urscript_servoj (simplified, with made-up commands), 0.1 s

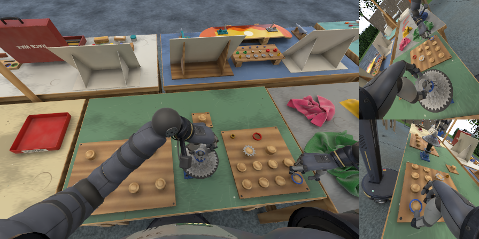R joints 14 79 -62 66 143 -66 -113, 268 -514 40, -23 12 -97, 33 94 4, 30, tips 16 16 107, 16 78 108, 6 44 74, -10 40 66, -21 39 59. L joints 26 6 -52 116 -142 88 169, 351 -99 198, 0 -1 -100, -20 98 -1, 43, tips 15 -19 124, 24 -75 125, 6 -78 126, -11 -43 56, -22 -42 51. Torso joints 849. Base. Head -5 55. Camera 122 -7 720, 57 -4 -82, -8 -100 0
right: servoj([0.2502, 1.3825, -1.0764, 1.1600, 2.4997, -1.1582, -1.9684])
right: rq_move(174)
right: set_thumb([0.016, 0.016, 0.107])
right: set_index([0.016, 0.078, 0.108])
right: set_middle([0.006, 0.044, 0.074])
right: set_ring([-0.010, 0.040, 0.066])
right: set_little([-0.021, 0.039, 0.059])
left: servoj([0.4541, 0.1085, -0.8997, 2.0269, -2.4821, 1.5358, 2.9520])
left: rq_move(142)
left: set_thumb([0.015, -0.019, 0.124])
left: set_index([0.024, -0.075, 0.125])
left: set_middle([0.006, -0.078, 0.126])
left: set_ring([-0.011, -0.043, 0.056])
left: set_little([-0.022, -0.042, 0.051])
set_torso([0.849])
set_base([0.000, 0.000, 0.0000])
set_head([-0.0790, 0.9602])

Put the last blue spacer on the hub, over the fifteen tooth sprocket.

right: servoj([0.2495, 1.3836, -1.0764, 1.1625, 2.5000, -1.1569, -1.9678])
right: set_thumb([0.016, 0.015, 0.108])
right: set_index([0.016, 0.079, 0.108])
right: set_ring([-0.010, 0.041, 0.065])
left: servoj([0.4308, 0.1184, -0.9099, 2.0065, -2.4980, 1.4941, 2.9312])
left: rq_move(181)
left: set_thumb([0.016, -0.033, 0.122])
left: set_index([0.023, -0.070, 0.124])
left: set_middle([0.006, -0.070, 0.124])
set_base([0.000, 0.000, -0.0004])
